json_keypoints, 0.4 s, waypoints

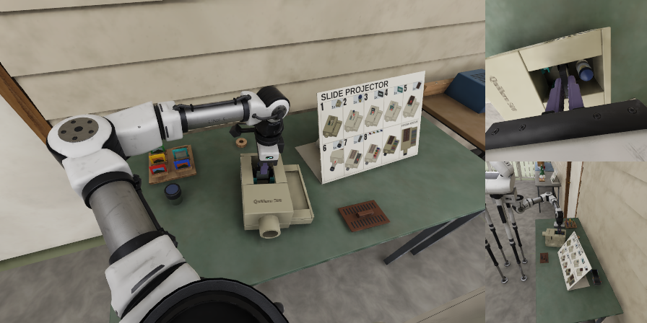R 644 -216 107, 1 1 -100, 97 -25 0, 9. Base. Camera 245 -24 620, 64 -20 -74, -30 -95 0
{"arm": {"points": [643.0, -217.9, 226.8, 629.8, -212.8, 106.8, 657.7, -220.0, 106.9]}, "base": [0.0, 0.0, 0.000]}

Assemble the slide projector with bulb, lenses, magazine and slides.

{"arm": {"points": [644.1, -218.2, 208.8, 633.9, -213.8, 88.9, 653.7, -219.0, 88.7]}, "base": [-0.7, -0.1, 0.000]}
